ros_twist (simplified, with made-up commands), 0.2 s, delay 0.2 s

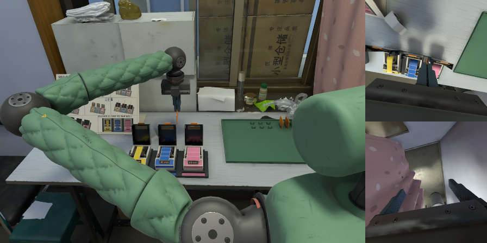R 755 -519 277, 0 0 -100, 0 -100 0, 110. L 653 362 210, 1 0 -100, 0 -100 0, 2. Base. Camera -219 263 726, 83 8 -56, 6 -100 -4

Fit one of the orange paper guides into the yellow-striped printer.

right_twist: {linear: {x: 0.000, y: 0.000, z: 0.000}, angular: {x: 0.00, y: 0.00, z: 0.00}}
right_gripper: {position: 0.110}
left_twist: {linear: {x: -0.086, y: 0.266, z: -0.013}, angular: {x: 0.00, y: 0.01, z: -0.05}}
left_gripper: {position: 0.000}
cmd_vel: {linear: {x: 0.000, y: 0.000}, angular: {z: 0.00}}
